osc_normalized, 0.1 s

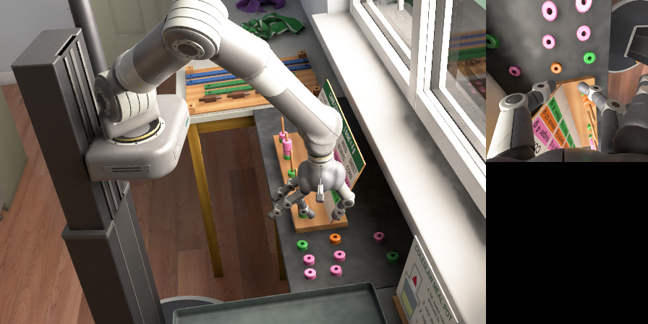R 507 -36 95, 0 11 -99, -100 9 1, 40, tips 0 -33 176, 30 125 157, 0 30 179, -30 125 157. Camera 531 -1227 1083, -14 81 -56, 99 10 -11

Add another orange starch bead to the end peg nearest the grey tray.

[0.055, -0.014, -0.074, 0.016, 0.002, 0.080, 0.47, 0.000, 0.000, 0.000, 0.000, 0.000, 0.000, 0.000, 0.000, 0.000, 0.000, 0.000, 0.000]
